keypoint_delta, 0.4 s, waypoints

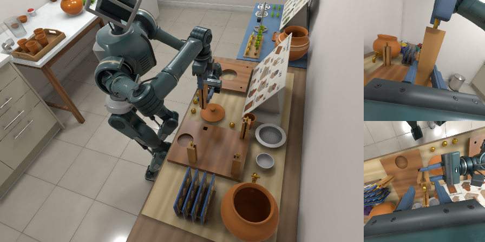R 28 648 730, 1 100 -1, 35 0 94, 49. L 30 752 731, -35 0 -94, -94 1 35, 32. Base. Camera 955, -7 78 63, 100 9 0

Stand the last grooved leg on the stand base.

R500559500502501499500501499 L500500500530500489471500511 B500500500
